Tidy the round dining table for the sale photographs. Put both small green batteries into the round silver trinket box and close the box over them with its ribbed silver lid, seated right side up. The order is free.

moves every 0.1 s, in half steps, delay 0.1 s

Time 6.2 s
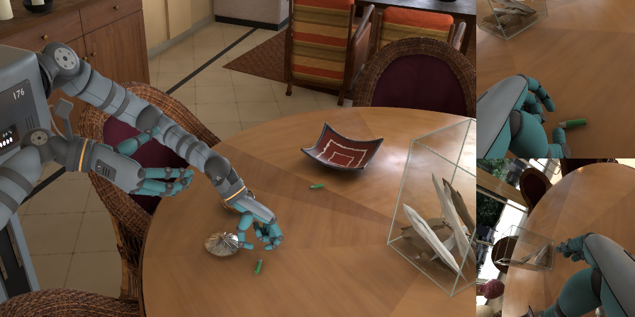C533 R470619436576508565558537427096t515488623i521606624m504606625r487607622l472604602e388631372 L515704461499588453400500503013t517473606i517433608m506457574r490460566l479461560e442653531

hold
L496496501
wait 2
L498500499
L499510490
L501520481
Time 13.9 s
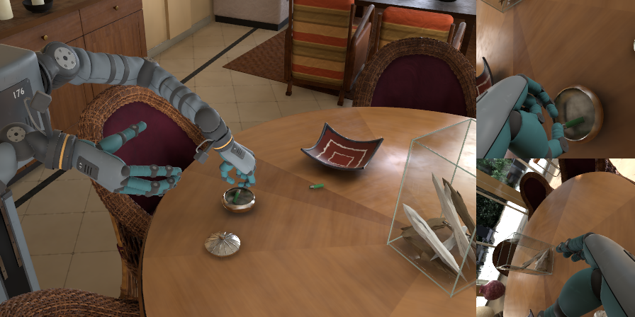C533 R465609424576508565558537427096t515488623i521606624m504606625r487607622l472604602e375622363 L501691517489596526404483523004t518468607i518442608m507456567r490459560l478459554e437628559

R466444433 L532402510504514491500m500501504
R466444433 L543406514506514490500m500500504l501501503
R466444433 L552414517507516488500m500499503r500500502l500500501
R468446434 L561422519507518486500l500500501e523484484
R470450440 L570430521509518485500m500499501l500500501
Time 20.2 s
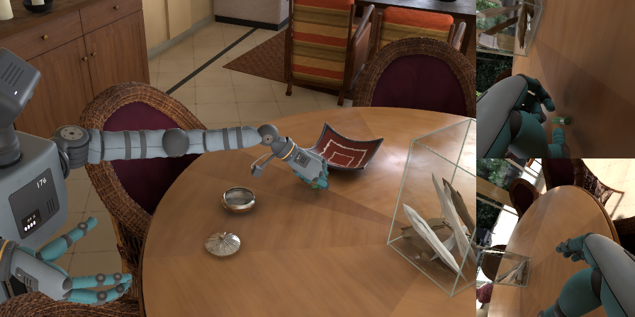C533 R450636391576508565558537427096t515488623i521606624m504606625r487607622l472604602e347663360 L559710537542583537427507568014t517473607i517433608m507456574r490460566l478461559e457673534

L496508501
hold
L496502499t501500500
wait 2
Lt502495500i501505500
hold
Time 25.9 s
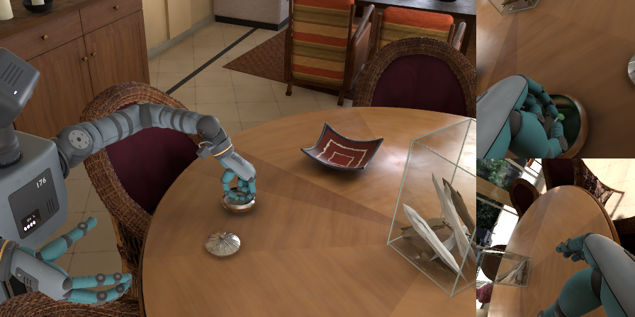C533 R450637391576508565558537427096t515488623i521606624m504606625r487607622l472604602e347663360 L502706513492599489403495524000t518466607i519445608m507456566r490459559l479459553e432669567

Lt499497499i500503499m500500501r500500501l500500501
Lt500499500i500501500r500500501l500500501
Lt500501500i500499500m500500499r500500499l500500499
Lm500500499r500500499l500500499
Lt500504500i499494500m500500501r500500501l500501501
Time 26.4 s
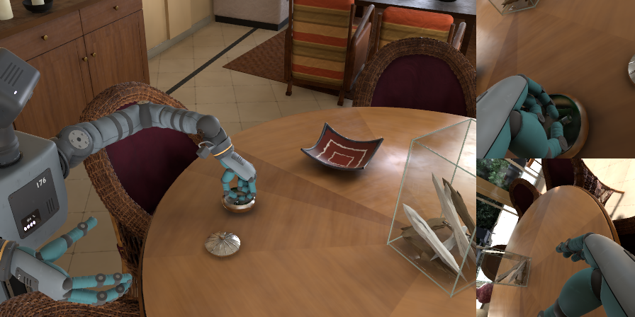C533 R450637391576508565558537427096t515488623i521606624m504606625r487607622l472604602e347663360 L502706513492599489403495524001t517466606i519445608m507456566r490459558l478459553e432669567

Lt500504500i499493499m500501505r500500503
Lt500502500m499500506r500500504
Lm499500506r499500504l500500502
L498496501i500499500m500501503
L498480501m500500502
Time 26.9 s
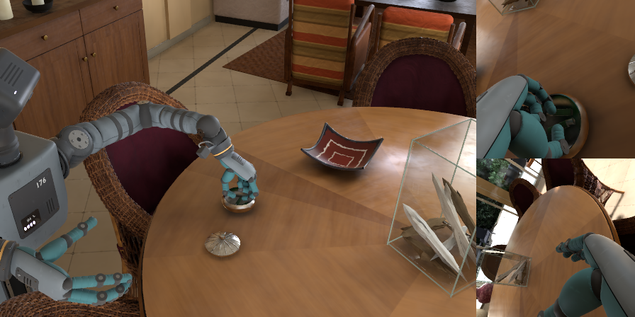C533 R450637391576508565558537427096t515488623i521606624m504606625r487607622l472604602e347663360 L502705513492599489403495524007t517469606i518437608m506456573r490459563l478460556e432669567

L497462497m500500501r500500502l500500502
L493452487496494499500
L488450472490488501500m500500501
L480462449484480500500r500501501l501500501
L473480430481474497500
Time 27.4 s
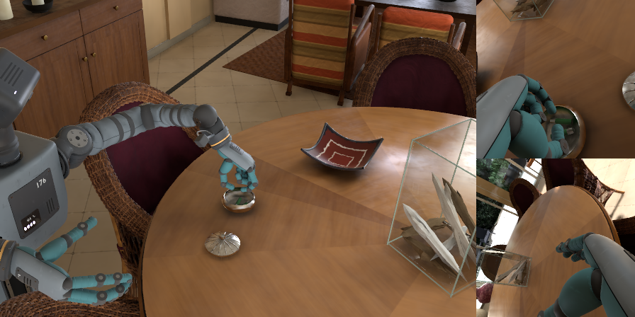C533 R450637391576508565558537427096t515488623i521606624m504606625r487607622l472604602e347663360 L500694507494598481401497515007t517469606i518437608m506457574r490459565l478460558e435670565

L468492419479472497500e520512482
L468500417477474498500l500501501e524518475
L471506423477474498500
L474512432479476499500
L480518447483482498500
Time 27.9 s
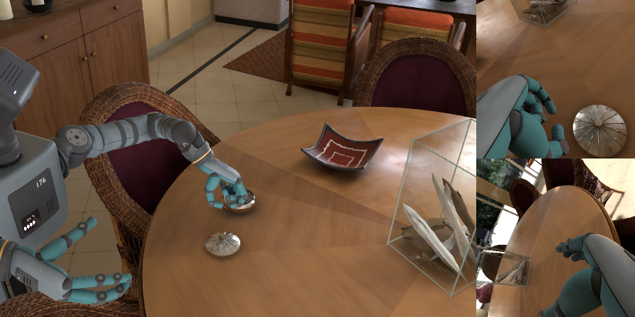C533 R450637390576508565558537427096t515488623i521606624m504606625r487607622l472604602e347663360 L494695485504592462400500491007t517469606i518437608m506457574r490460566l478461559e441676559

L486520464489488499500
L491512482494492500500
hold
hold
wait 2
L501510489t500503500i499497500
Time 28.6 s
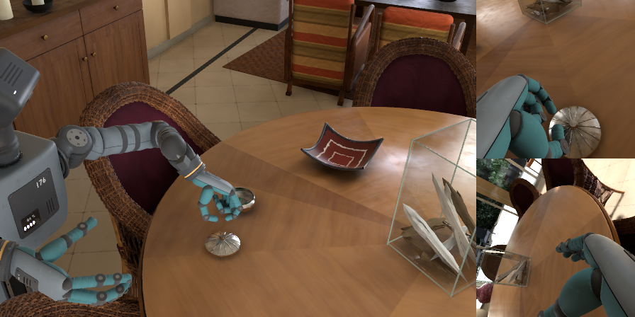C533 R450637390576508565558537427096t515488623i521606624m504606625r487607622l472604602e347663360 L492697479507590457401500484007t517469606i518437608m506457574r490460566l478461559e442679556

L504520476t500505500i499495500
L504526474
L501526479500502500500
L501524487i500499500
L500522494
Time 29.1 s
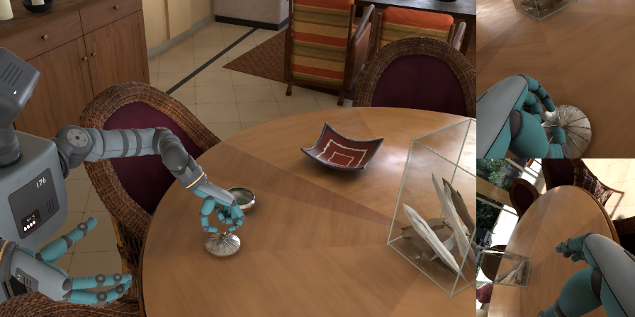C533 R450637390576508565558537427096t515488623i521606624m504606625r487607622l472604602e347663360 L493703474506590457401500485014t517474606i517432608m506457574r490460566l478461559e445683552

L499516498
L498510499
L498504501
hold
hold
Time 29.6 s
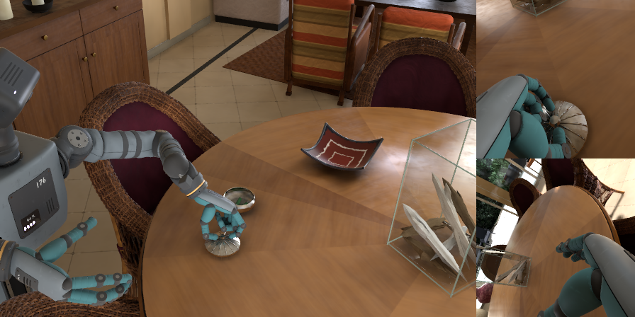C533 R450637390576508565558537427096t515488623i521606624m504606625r487607622l472604602e347663360 L493707473506590457401500485014t518474606i517432608m506457574r490460566l478461559e444684552

Lt500495500i501505500
hold
Li500505500
Li500505500
Lt500499500i500505500
Lt500498500i501505500
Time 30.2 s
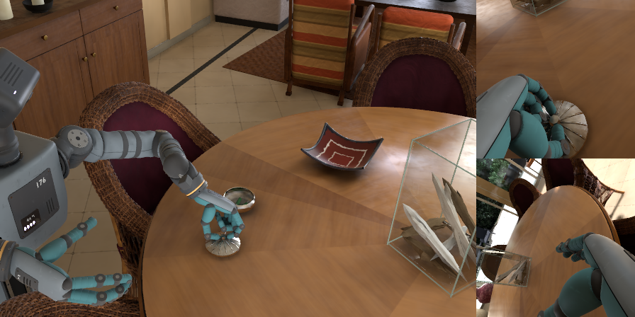C533 R450637390576508565558537427096t515488623i521606624m504606625r487607622l472604602e347663360 L493707473506590457401500485006t518469607i518439608m506457574r490460566l478461559e444684552

Lt500497500i501505500
Lt500500499i500501499
Lt500498498i500503498m500500497r500500498l501500498
Lr500500497
L499490502t501496498i501504498m500500497l501499497
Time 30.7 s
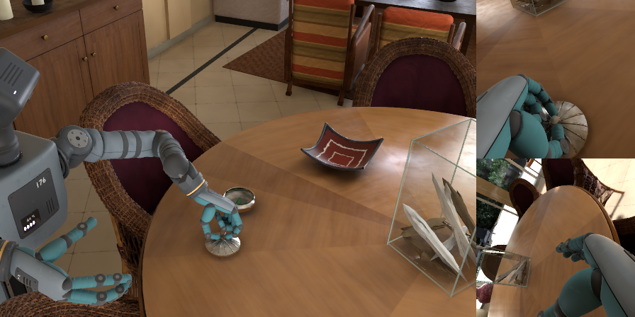C533 R450637390576508565558537427096t515488623i521606624m504606625r487607622l472604602e347663360 L493707473506590457401500485004t517468606i518442608m506457573r490460565l479461558e444684552

L499470502m500500497r500500497
L502454516500492500500t500497499m500500497r500500497l500500498
L506448540500480500500i501504498m500500497l500500498
L513452565500470500500m500500497r500500497l500500498
L518462582499466498500i500504499m500500497l500499498
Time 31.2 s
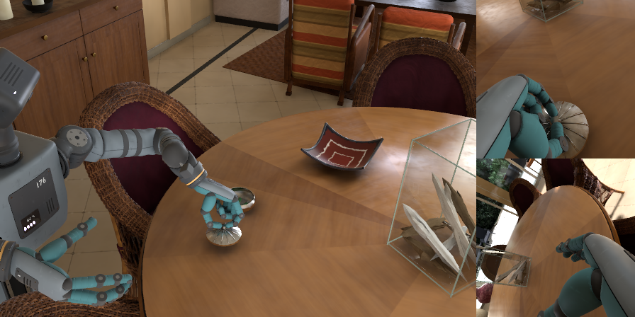C533 R450637390576508565558537428096t515488623i521606624m504606625r487607622l472604602e347663360 L495697479511590458403500475002t518466606i519442607m506456568r490460561l479460555e444680553

L521474594499464498500
L520486598500462500500m500499498r500499498l500499499
L521494594500464500500
L519500586500468500500
L514508569500474500500i501504498r500499499
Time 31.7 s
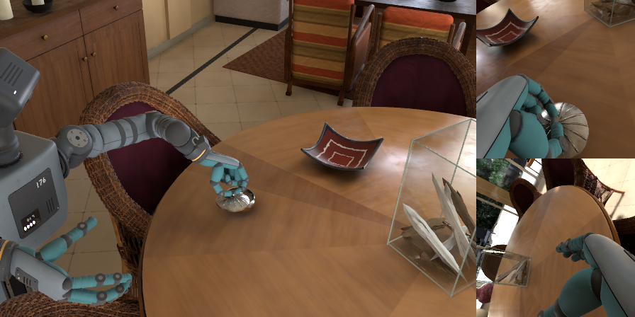C533 R450637391576508565558537427096t515488623i521606624m504606625r487607622l472604602e347663360 L501692505525590463417500444002t518466606i518443608m506456565r490459558l478459553e435671565

L509514551500480500500
L506512531502486499500
L502506514
L499502502500498500500
hold
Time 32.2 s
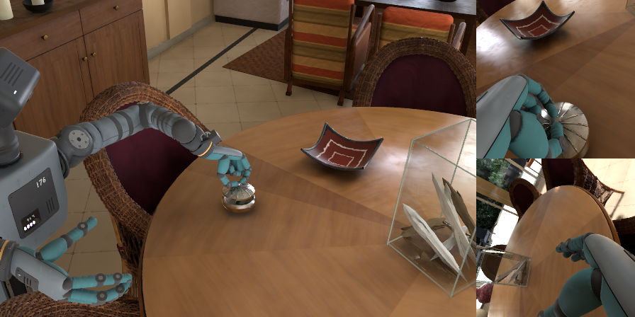C533 R450637391576508565558537427096t515488623i521606624m504606625r487607622l472604602e347663360 L503695515529590467425500434002t518466606i519443608m506455565r490458557l478459553e432669567

hold
hold
hold
L499502498506500498500
L499504496510500497500
L499508496
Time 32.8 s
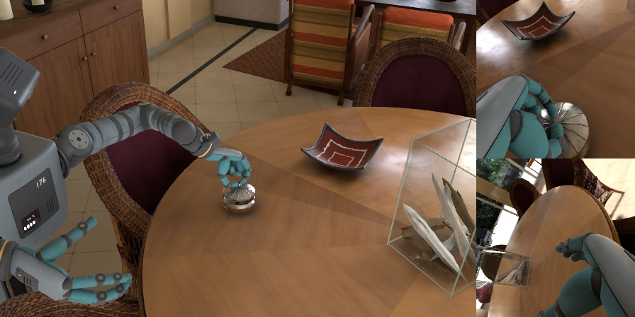C533 R450637391576508565558537427096t515488623i521606624m504606625r487607622l472604602e347663360 L503695514530591471425503433002t518466606i519443608m506455565r490458557l478459553e433670566

L498508499501500498500
L498508501
L498508501
L498508501
L498508501
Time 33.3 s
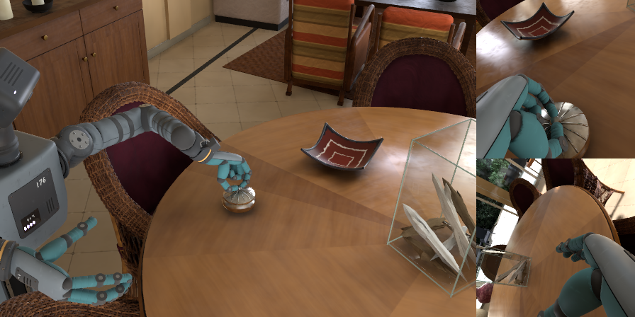C533 R450637391576508565558537427096t515488623i521606624m504606625r487607622l472604602e347663360 L503698514531591471425504434002t518466606i519443608m506455565r490458557l478459553e433671566

L498506501
L496506501
L496508501
L498510501
L498498501
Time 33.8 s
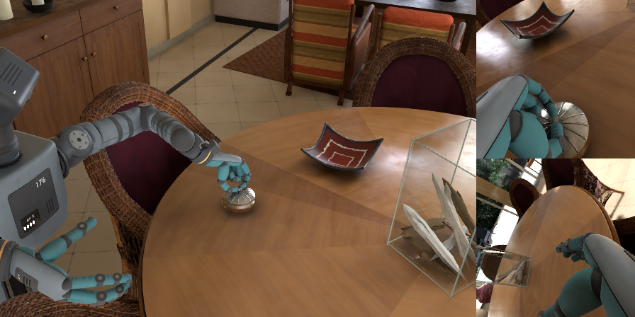C533 R449637390576508565558537427096t515488623i521606624m504606625r487607622l472604602e347663360 L503699514532590471426505433001t518466605i519443608m506455565r490458557l478459553e432670567

hold
L500498500
hold
hold
hold
Lt500499500i500503499
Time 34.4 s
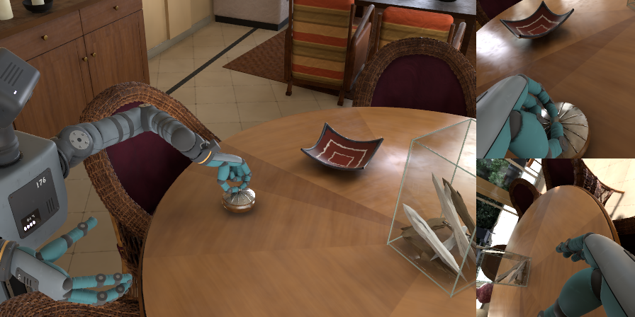C533 R450637391576508565558537427096t515488623i521606624m504606625r487607622l472604602e347663360 L503699514531591471425504434002t518466606i519443608m506455565r490458557l478459553e433671566

Lt500499500i500501500
Lt500501500i500499500
Lt500502500i500498500
Lt500503500i500498499
Lt500503501i500497500
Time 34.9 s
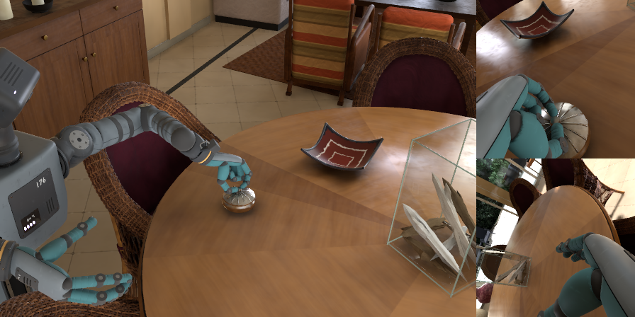C533 R450637391576508565558537427096t515488623i521606624m504606625r487607622l472604602e347663360 L503699514531591471425504434005t518468606i518441608m506455565r490458557l478459553e433671566

Lt499506500i499492499m500501503r500500502l500500502
Lt500504500i499493500m500501505r500500504l500501504
Lm500500506r500501503
Lm500500506r500500502l500500503
L498494501r500500502l500500502
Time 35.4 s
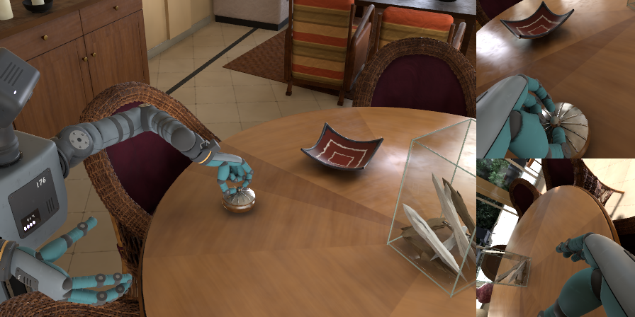C533 R450637391576508565558537427096t515488623i521606624m504606625r487607622l472604602e347663360 L503699514531591471425504434013t518473607i517433608m506456571r490459561l478460556e433671566

L498482501m500500503r500500502
L498466501r500500502
L498450501r500500502l501500501
L498440499r500500502
L498434499
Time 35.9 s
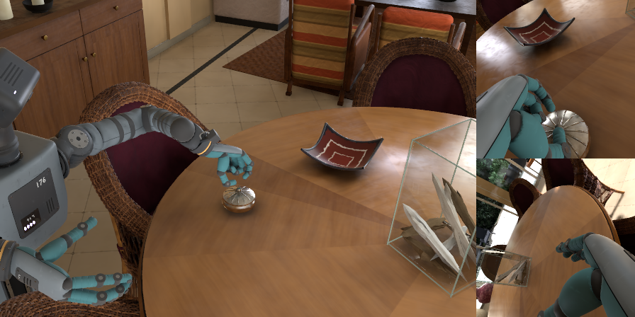C533 R450637391576508565558537427096t515488623i521606624m504606625r487607622l472604602e347663360 L503688514531591471425504433013t518473607i517433608m506456574r490459564l478460558e435671564

L498436501r500501501l500501501
L498446501r500501501
L498460501
L498480501r500500501
hold
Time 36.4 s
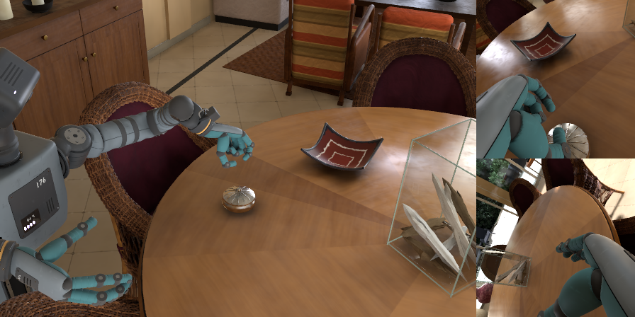C533 R450637390576508565558537427096t515488623i521606624m504606625r487607622l472604602e347663360 L503676514531591471425504434013t518473607i517433608m506456574r490460566l478461559e441671560

hold
hold
hold
hold
hold
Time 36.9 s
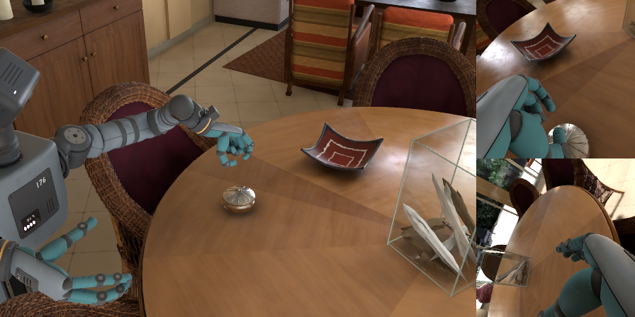C533 R450637391576508565558537427096t515488623i521606624m504606625r487607622l472604602e347663360 L503676514531591471425504434013t518473607i517433608m506456574r490460566l478461559e441671560

hold
hold
hold
hold
hold
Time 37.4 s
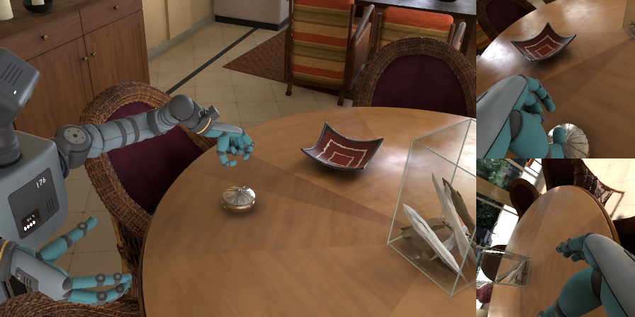C533 R450637390576508565558537427096t515488623i521606624m504606625r487607622l472604602e347663360 L503676514531591471425504434013t518473607i517433608m506456574r490460566l478461559e441671560

done
